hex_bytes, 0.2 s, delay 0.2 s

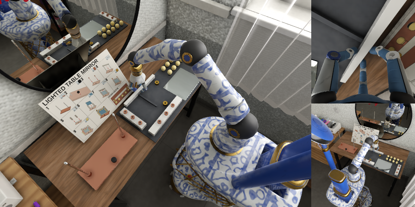R -100 873 623, 0 100 0, -80 0 60, 33, tips 0 -24 147, 22 13 147, -21 12 147. Base. Camera 905, 0 86 51, 100 0 0

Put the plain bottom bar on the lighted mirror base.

800800800800800800FFF8008CA7B174878B7898E976E789800800800
